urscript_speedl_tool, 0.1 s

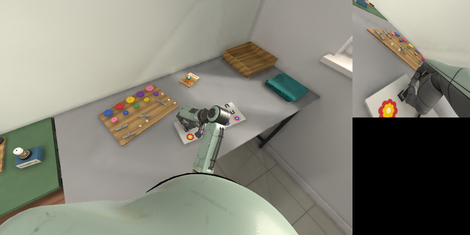R 47 714 471, -9 99 12, -72 -15 68, 0, tips 22 46 128, 25 66 130, 8 54 76, -14 52 67. Base. Head 24 54. Camera 740, 0 81 59, 100 0 0

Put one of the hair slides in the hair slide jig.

speedl(in_tool([0.001, -0.003, 0.015, 0.18, 0.06, 0.01]), a=5)
rq_move(255)
set_thumb([0.000, 0.000, 0.000])
set_index([0.000, 0.000, 0.000])
set_middle([0.000, 0.000, 0.000])
set_ring([0.000, 0.000, 0.000])
set_base([0.000, 0.000, 0.00])
set_head([0.00, 0.00])
